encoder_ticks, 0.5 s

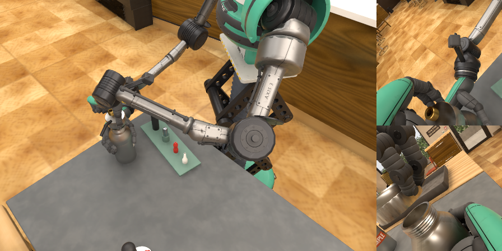R joints 26 -2 -41 56 103 -33 -16, 459 202 93, -29 92 -25, 95 30 1, 49, tips 15 13 123, 21 76 125, 4 78 125, -13 82 121, -27 89 109. L joints 33 47 -29 102 79 -77 -39, 465 185 200, 0 0 -100, -35 94 0, 53, tips 15 -13 124, 24 -80 125, 6 -80 125, -11 -43 56, -22 -42 51. Torso joints 362. Base. Camera 355 781 794, -12 -66 -74, -98 18 1
2344,2021,1580,2688,3225,1672,1870,49,15,13,123,21,76,125,4,78,125,-13,82,121,-27,89,109,2428,2580,1718,3207,2948,1172,1602,53,15,-13,124,24,-80,125,6,-80,125,-11,-43,56,-22,-42,51,362,0,0,2048

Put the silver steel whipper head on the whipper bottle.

2347,2025,1573,2684,3231,1676,1870,34,18,54,113,20,54,120,5,64,121,-13,75,121,-28,89,109,2428,2579,1717,3205,2946,1174,1600,38,16,-30,122,24,-72,124,6,-71,123,-11,-44,56,-22,-42,51,362,0,0,2048
